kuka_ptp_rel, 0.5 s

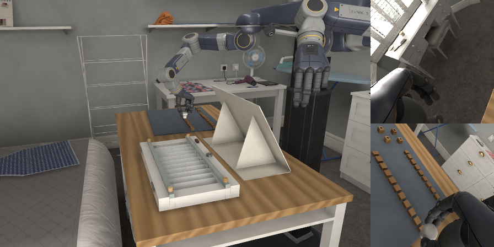R joints 56 85 -115 85 -82 101 17, 350 -355 108, -1 0 -100, -98 -20 1, 21, tips 15 29 125, 23 64 125, 7 66 125, -10 42 57, -22 41 51. L joints 85 97 -74 122 68 -94 80, 399 378 327, 0 0 -100, -70 -71 0, 21, tips 14 -29 124, 24 -65 126, 6 -65 125, -10 -40 66, -21 -39 60. Torso joints 638. Base. Camera 966 837 490, -44 -84 -31, -88 47 -2

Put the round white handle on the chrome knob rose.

R: PTP_REL {A1 -27.67, A2 0.81, A3 0.95, A4 -8.39, A5 1.56, A6 1.71, A7 -4.58}
R: GRIP(6.4)
R: SET_index({index_x 1.0, index_y 0.6, index_z 0.7})
L: PTP_REL {A1 0.01, A2 0.12, A3 0.22, A4 0.02, A5 0.20, A6 -0.12, A7 -0.01}
L: GRIP(21.6)
SET_torso({t1 -0.9})
